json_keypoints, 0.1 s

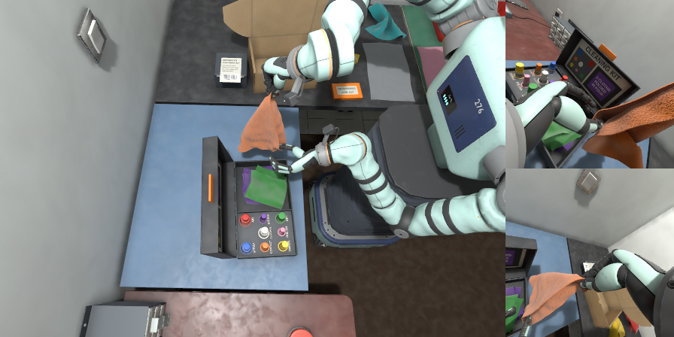R 541 -25 362, 0 0 -100, 67 -74 0, 0, tips 14 36 105, 18 42 106, 4 38 106. L 518 41 179, 76 -58 -31, -50 -81 29, 24, tips 13 -21 105, 18 -58 106, 3 -58 105. Base. Camera 601 379 870, -2 -39 -92, -100 1 2
{"right": {"points": [541.1, -24.5, 481.9, 534.4, -17.2, 361.9, 547.7, -32.1, 361.9], "thumb": [13.7, 35.8, 105.1], "index": [17.9, 42.2, 105.5], "middle": [3.8, 38.4, 105.7]}, "left": {"points": [427.4, 110.7, 215.5, 507.0, 23.5, 185.1, 529.1, 59.2, 172.2], "thumb": [12.6, -21.0, 104.7], "index": [17.5, -57.6, 105.6], "middle": [3.5, -57.6, 105.1]}, "base": [0.0, 0.0, 0.000]}

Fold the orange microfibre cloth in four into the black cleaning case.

{"right": {"points": [541.1, -24.4, 481.9, 534.3, -17.1, 361.9, 547.7, -32.0, 362.0], "thumb": [16.0, 62.6, 92.8], "index": [15.6, 23.4, 96.4], "middle": [4.2, 30.6, 101.0]}, "left": {"index": [17.5, -57.5, 105.7], "middle": [3.4, -57.5, 105.1]}, "base": [-0.1, 0.0, 0.000]}
